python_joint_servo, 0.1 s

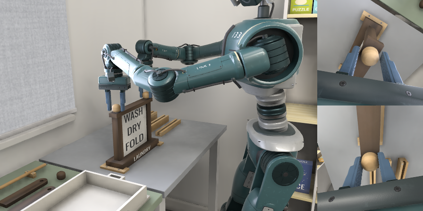R joints 72 40 -67 99 -102 103 155, 472 -185 242, 0 0 -100, 99 -17 0, 30. L joints 72 4 -57 62 58 -107 132, 554 29 243, 0 0 -100, 100 -10 0, 42. Torso joints 485. Base. Camera 257 1142 560, 12 -96 -26, -99 -12 -2
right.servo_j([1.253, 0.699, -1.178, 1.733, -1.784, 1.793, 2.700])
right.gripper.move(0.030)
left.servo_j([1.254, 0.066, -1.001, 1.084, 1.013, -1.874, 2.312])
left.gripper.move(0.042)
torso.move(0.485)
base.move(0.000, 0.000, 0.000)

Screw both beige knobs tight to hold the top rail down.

right.gripper.move(0.042)
left.gripper.move(0.002)
